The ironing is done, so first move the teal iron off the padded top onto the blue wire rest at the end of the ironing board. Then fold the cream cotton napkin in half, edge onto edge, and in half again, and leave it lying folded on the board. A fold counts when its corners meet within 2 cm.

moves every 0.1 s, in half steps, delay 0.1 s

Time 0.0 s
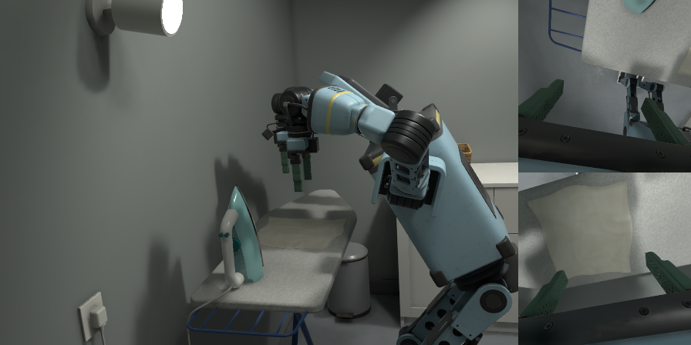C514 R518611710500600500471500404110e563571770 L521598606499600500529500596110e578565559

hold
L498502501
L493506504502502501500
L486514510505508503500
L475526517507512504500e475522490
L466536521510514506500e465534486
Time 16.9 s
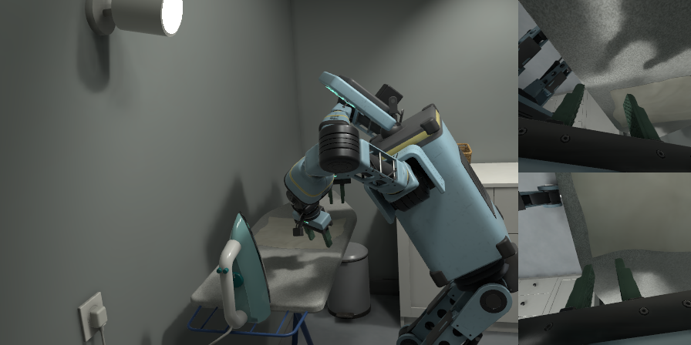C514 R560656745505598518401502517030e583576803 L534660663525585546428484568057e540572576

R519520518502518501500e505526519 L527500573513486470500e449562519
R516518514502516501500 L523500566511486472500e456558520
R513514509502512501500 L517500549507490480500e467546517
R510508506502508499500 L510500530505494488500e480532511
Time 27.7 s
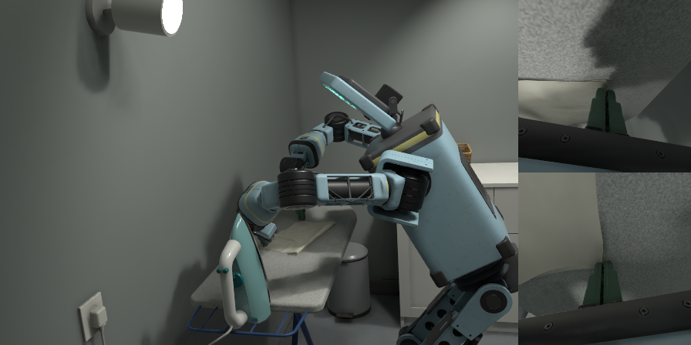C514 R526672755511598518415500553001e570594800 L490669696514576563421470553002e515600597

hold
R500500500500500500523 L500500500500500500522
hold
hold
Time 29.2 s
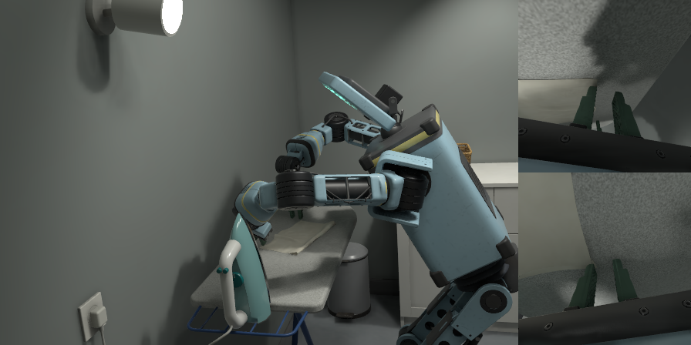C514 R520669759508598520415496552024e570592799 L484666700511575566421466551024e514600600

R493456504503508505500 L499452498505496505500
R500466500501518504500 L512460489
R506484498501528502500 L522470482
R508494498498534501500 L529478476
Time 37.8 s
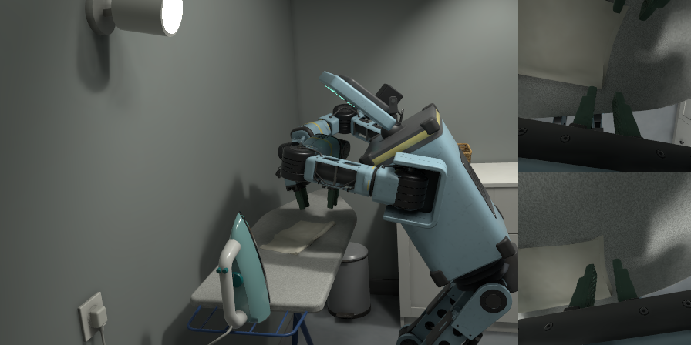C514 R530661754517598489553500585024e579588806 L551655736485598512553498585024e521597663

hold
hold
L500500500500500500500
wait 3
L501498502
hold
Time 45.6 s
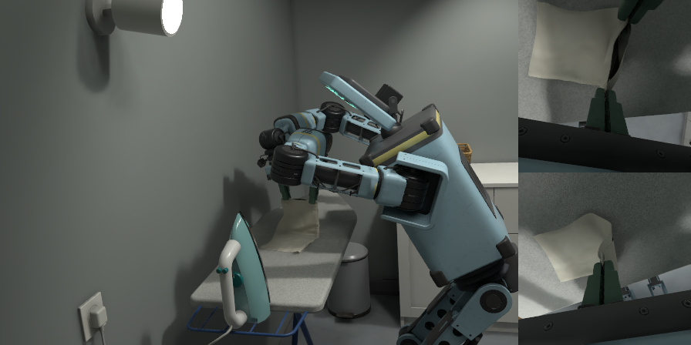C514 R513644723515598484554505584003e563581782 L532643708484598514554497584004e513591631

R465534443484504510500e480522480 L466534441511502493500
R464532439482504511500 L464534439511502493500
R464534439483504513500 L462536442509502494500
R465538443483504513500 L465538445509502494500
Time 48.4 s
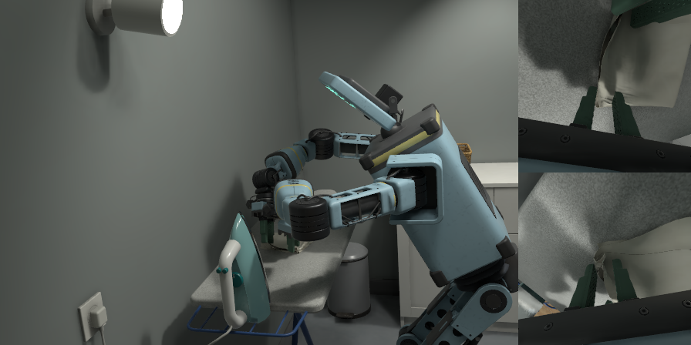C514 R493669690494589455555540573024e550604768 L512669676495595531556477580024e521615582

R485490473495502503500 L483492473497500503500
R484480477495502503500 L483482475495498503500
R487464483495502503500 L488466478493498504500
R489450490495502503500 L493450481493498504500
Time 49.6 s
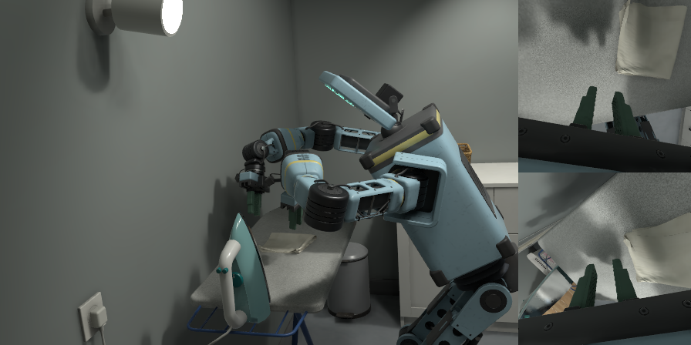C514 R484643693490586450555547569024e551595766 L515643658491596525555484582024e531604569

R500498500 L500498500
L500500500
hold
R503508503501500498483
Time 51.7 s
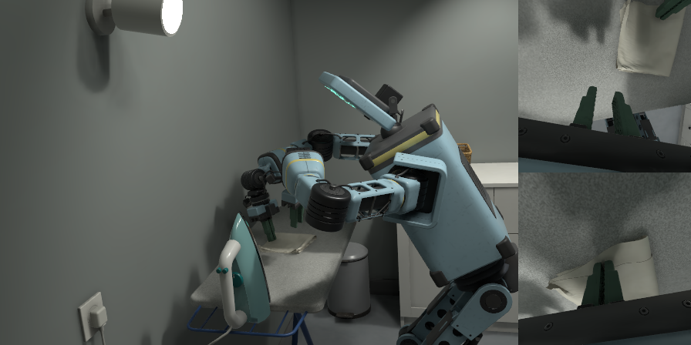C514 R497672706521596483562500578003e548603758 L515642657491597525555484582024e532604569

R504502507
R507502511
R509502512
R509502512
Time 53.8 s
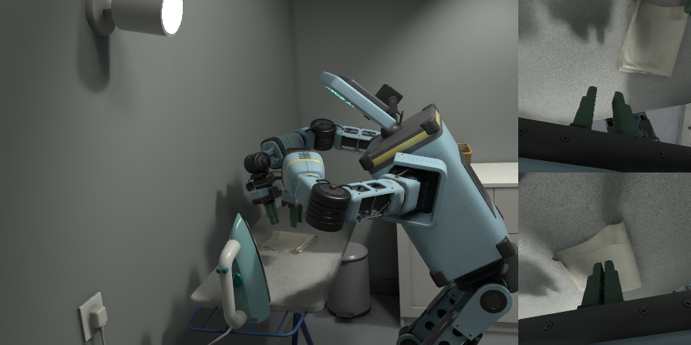C514 R500659710520596483562501578003e551595765 L515642657491597525555484582024e532604569

R460526457493492514500
R463528460493492514500
R469528467495494512500
R479526474
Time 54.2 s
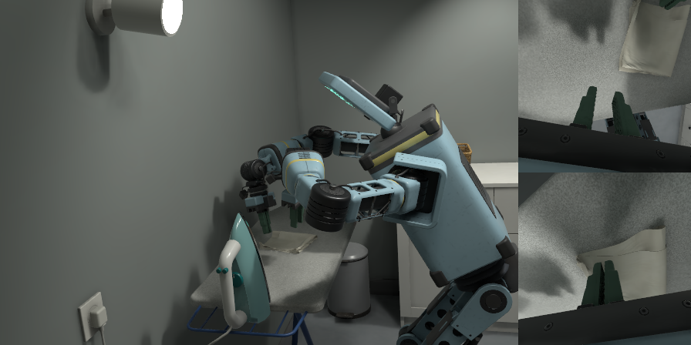C514 R493665702512597479557511582003e549600758 L515642657491597525555484582024e532604569

R487522481499498502500
R490516486
R490510486
R492508486
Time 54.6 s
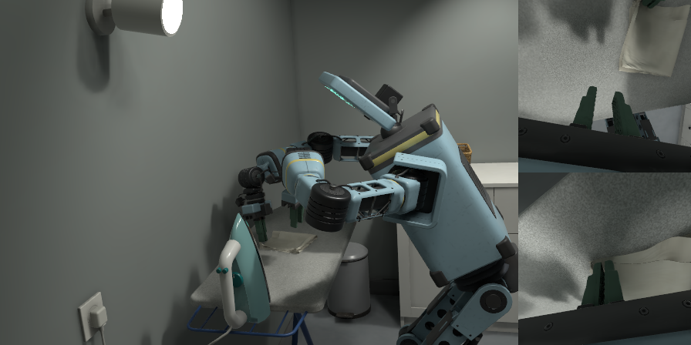C514 R489670697510597477555514583003e547605753 L515642657491597525555484582024e532604569

R492508486
R493508489
R494506491
R495506495
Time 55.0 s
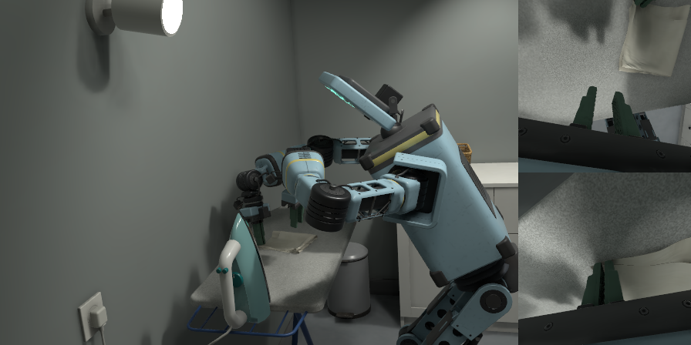C514 R488671695510597477555514583003e547607748 L515642657491597525555484582024e532604569

R497506497
R499506498
hold
hold
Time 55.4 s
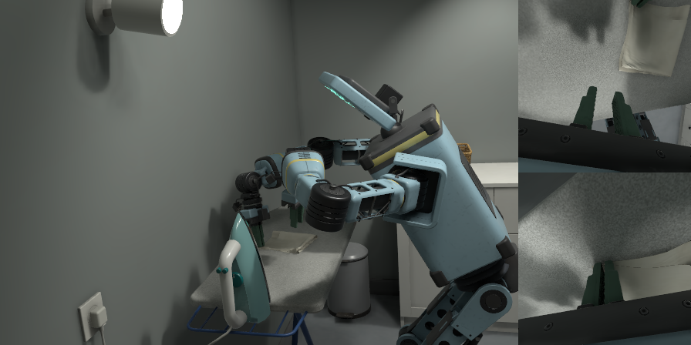C514 R487673694510597477555514583003e547608746 L515642657491597525555484582024e532604569

hold
R500494500
R500488500
R501478502
R502468506
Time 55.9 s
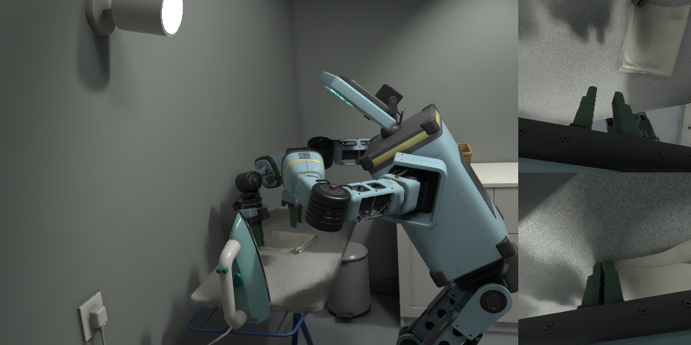C514 R487672694510597477555514583003e547608746 L515642657491597525555484582024e532604569

R500456515
R498450525
R497444538
R498440546
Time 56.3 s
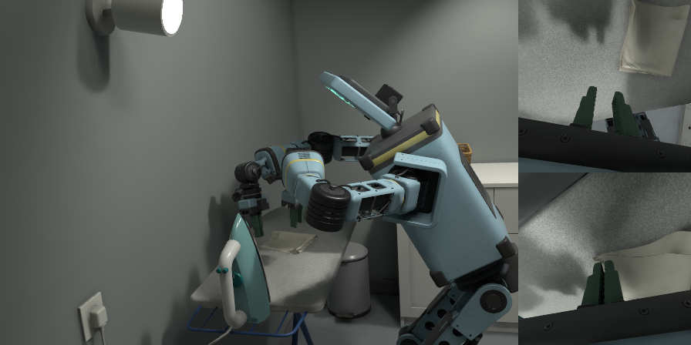C514 R487663697510597477555514583003e547603749 L515642657491597525555484582024e532604569

R498440548
R499444544
R498456533
R500472523
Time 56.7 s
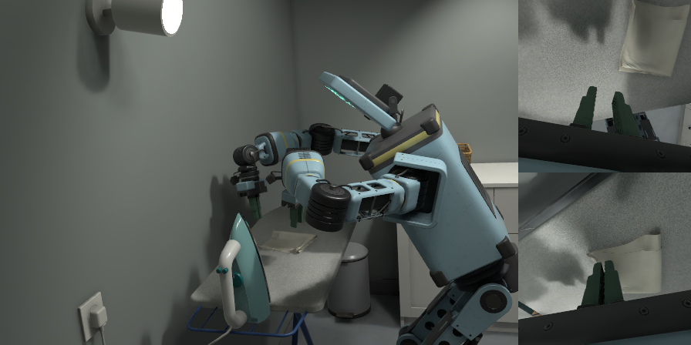C514 R486650706510597477555514583003e549596756 L515642657491597525555484582024e532604569

R499488511
hold
R500500500
hold
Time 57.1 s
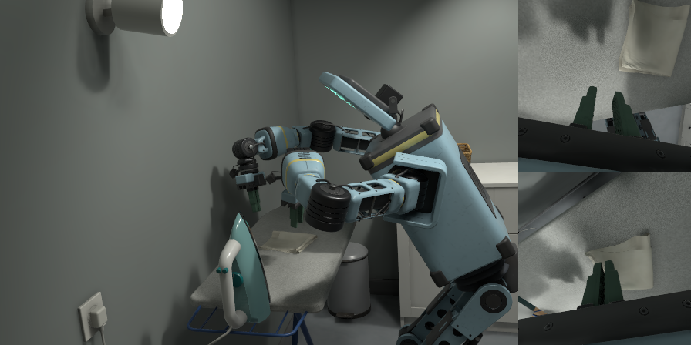C514 R486647710510597477555514583003e550594757 L515642657491597525555484582024e532604569

R501504498
R505518486
R509538473
R516554459e497516495
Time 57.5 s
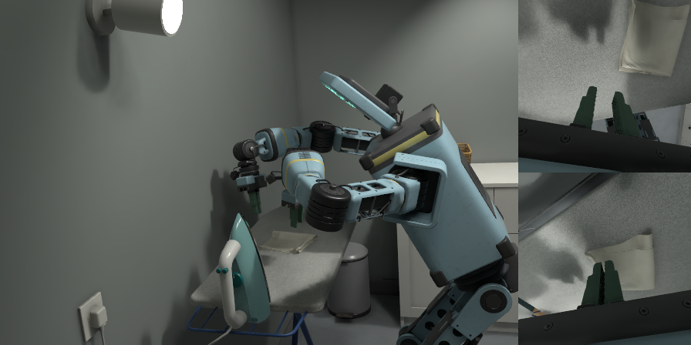C514 R487649708510597477555514583003e550595757 L515642657491597525555484582024e532604569

R518564452e495518489
R520568449e494520483
R518566452e494528483
R513556463e494526485
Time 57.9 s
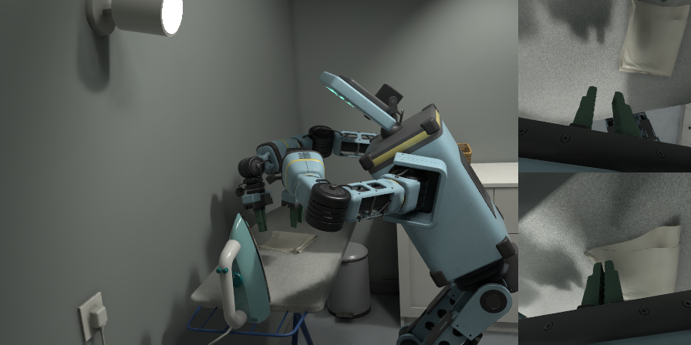C514 R491664696510597478555513583003e548600754 L515642657491597525555484582024e532604569

R507544478
R504532491
R503524497
R506514500
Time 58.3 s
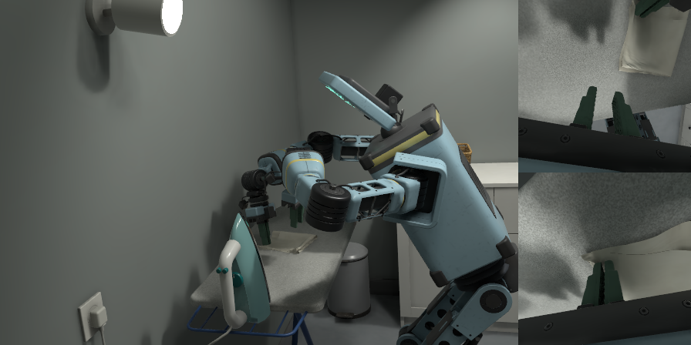C514 R492672693510597477555514583003e547604752 L515642657491597525555484582024e532604569

R508506500
R510502499
R511500501
R509492502
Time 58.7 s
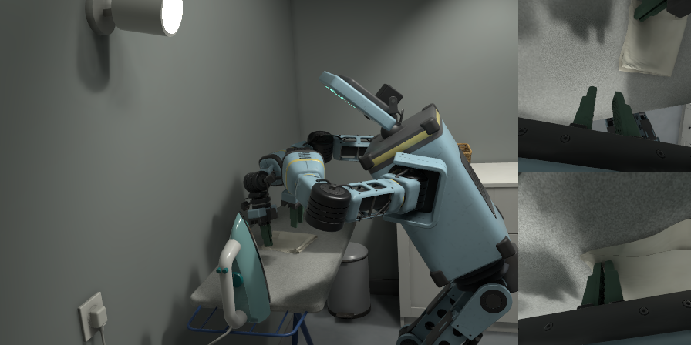C514 R494672693510597477555514583003e548604753 L515642657491597525555484582024e532604569

R504480501
R502472499
R500472500
R500480500
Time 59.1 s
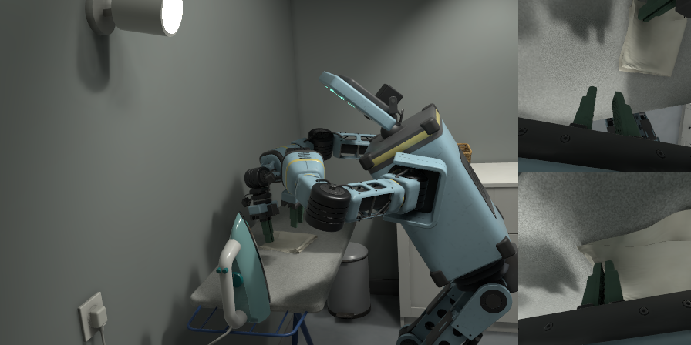C514 R495668693510597477555514583003e548601755 L515642657491597525555484582024e532604569

hold
hold
hold
R498492507500500500540 L501496496498500501540
R498478517500500500540 L501492489498500501540
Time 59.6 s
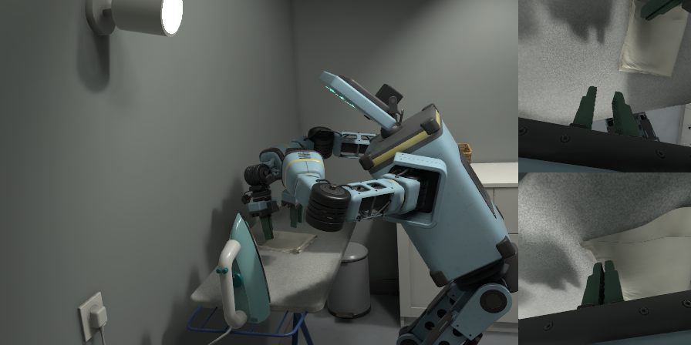C514 R495666693510597477555514583003e548600755 L515642657491597524555484582024e532604569

R495460530500500500540 L503484479500500500540
R494446541500500500540 L505478470500500500540
R494438549500500500540 L507476465500500500540
R495436551500500500529 L505474466500500500535
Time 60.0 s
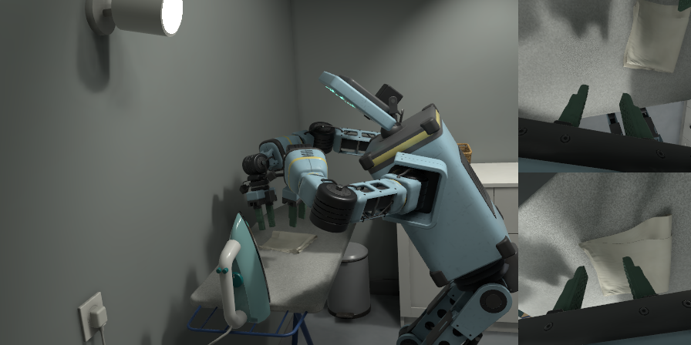C514 R494657701510597477555514583058e550596759 L516638652491597524556485582053e534604566

R494436549 L505476466
R493442545 L504476468
R495456536 L504482474
R498470523 L502490483
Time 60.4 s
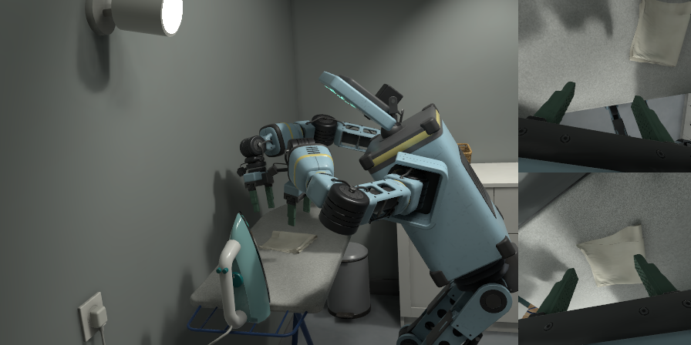C514 R493643711510597477555514583080e553589765 L518633644491597524556485582080e541604560

R499486511 L500496492
hold
hold
hold
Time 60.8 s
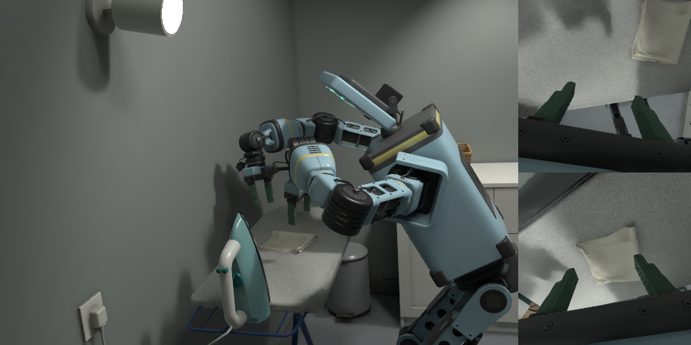C514 R492641713510597477555514583080e553589766 L518632643491597524556485582080e542604560

hold
hold
hold
hold
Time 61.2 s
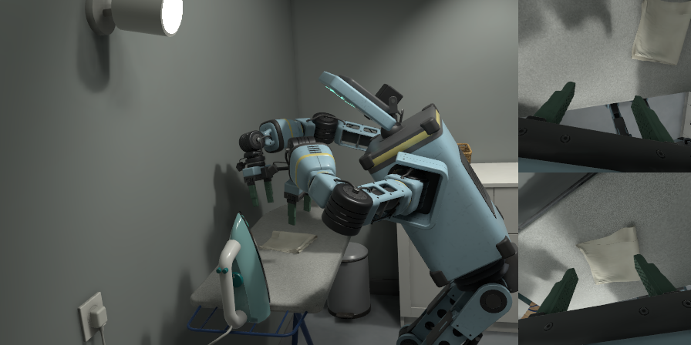C514 R492642713510597477555514583080e553589766 L518632643491597524556485582080e542604560

hold
hold
hold
hold
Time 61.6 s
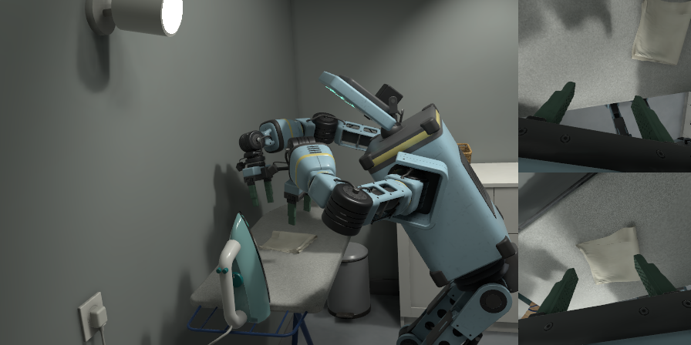C514 R492642713510597477555514583080e553589766 L518632643491597524556485582080e542604560

done
